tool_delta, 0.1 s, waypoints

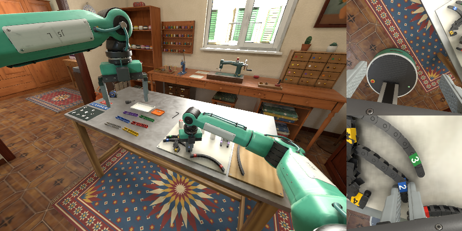R 88 541 540, 0 100 0, 100 0 9, 11. L -151 195 418, 0 100 0, 94 0 35, 110. Camera 1387, 0 52 85, 100 0 0

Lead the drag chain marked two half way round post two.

R511498438501500516489 L500500500500500500500
